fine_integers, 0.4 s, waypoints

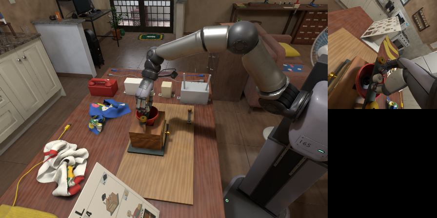R 386 -527 1060, 1 -3 -100, 96 28 1, 37, tips 12 14 104, 20 64 105, 5 64 106, -8 34 53. Base. Camera 713 -104 1501, -54 -54 -65, -70 72 -1
38636,-52692,105959,18739,24878,-203,3701,1236,1437,10436,2002,6354,10519,493,6442,10550,-840,3426,5346,0,0,0

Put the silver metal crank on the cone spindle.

38572,-52629,107740,18795,24841,-199,3758,1297,1416,10441,1999,6371,10516,489,6458,10546,-842,3380,5471,-1,2,0
